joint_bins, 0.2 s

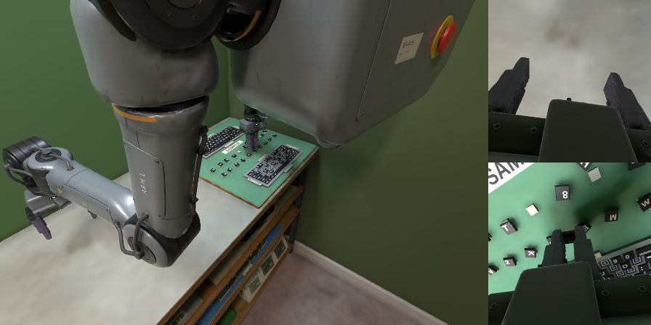R joints 7 0 3 85 -4 -92 5, 473 -263 55, 0 0 -100, -8 -100 0, 15. L joints 5 2 22 94 1 -100 -23, 433 409 104, 0 0 -100, 0 -100 0, 94. Torso joints 594. Base. Camera -187 342 606, 62 -53 -58, -65 -76 0

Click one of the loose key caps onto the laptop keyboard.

112 127 142 148 137 125 135 22 128 128 128 128 128 128 128 255 128 128 128 128
